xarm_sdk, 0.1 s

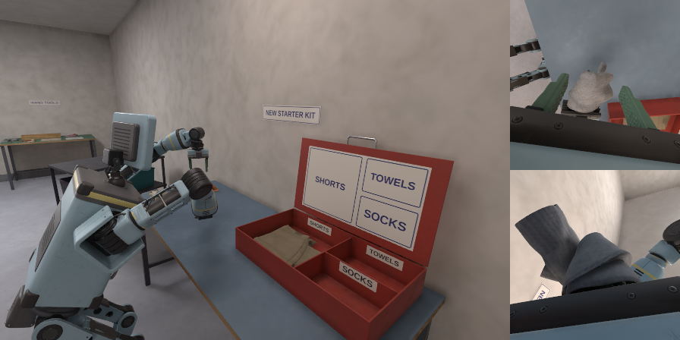R 540 76 1081, 31 92 22, -95 29 13, 4. L 564 134 1179, 0 -1 -100, 95 -31 1, 75. Base. Camera -8 -1190 1561, 57 78 -26, 81 -59 1
right.set_servo_cartesian([540.2, 76.1, 1081.4, 29.5, 75.3, 101.7])
right.set_gripper_position(30)
left.set_servo_cartesian([564.2, 134.5, 1178.6, 179.6, 0.4, 72.2])
left.set_gripper_position(580)
base.move(0.0, 0.0, 0.0)

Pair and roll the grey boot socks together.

right.set_servo_cartesian([544.1, 69.1, 1085.0, 15.5, 76.3, 86.0])
right.set_gripper_position(2)
left.set_servo_cartesian([564.3, 134.2, 1178.3, 179.6, 0.4, 72.2])
base.move(0.0, 0.2, 0.0)
